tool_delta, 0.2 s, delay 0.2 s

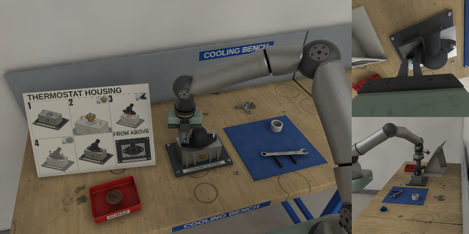R 23 704 684, 0 100 -1, 100 0 -1, 12. Camera 1657, -1 66 75, 100 1 0

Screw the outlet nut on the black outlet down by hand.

R500500500500500576488
